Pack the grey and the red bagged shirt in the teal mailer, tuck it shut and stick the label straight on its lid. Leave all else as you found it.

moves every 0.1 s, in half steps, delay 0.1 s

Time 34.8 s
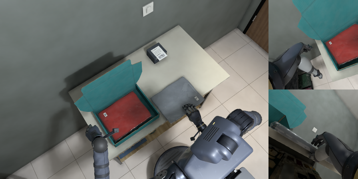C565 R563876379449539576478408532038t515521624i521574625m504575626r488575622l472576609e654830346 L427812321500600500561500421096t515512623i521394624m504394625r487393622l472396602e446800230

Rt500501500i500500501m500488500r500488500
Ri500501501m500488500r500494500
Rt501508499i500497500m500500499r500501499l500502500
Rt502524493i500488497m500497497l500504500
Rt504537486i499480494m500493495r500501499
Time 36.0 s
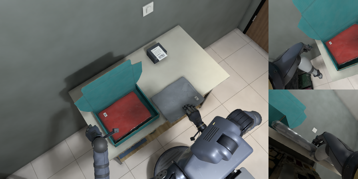C565 R563876379449538577478408531023t515531623i520568625m504569625r488567622l473566609e654830346 L427812321500600500561500421096t515512623i521394624m504394625r487393622l472396602e446800230

R496466508494500498500
R489432516490500494500
R485416523488500494500
R479416529488500494500
R470420543490500494500e509470540
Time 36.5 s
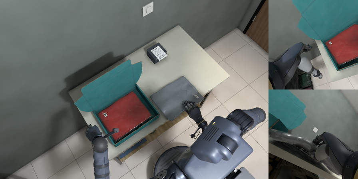C565 R561864382450545574474411537021t517531623i520567625m504566625r487564621l473566609e659824351 L427812321500600500561500421096t515512623i521394624m504394625r487393622l472396602e446800230

R462422557492500496500e496476544
R458426565492500496500e490482542
R456428564492500494500e485486541
R458424561494500496500t500533485i500481493m500488495r501495499
R460422559494500496500
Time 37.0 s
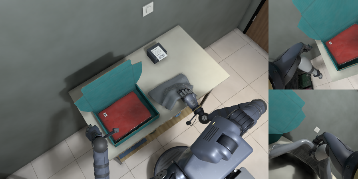C565 R550844397453555569469417545021t517531623i520567625m504566625r487563620l473566609e659817362 L427812321500600500561500421096t515512623i521394624m504394625r487393622l472396602e446800230

R462420557492500496500
R464416555492500496500
R466414551494500496500e466480551
R466412547494500496500t499532485m501488496r500494498e462478553
R464412543494500496500e456480550
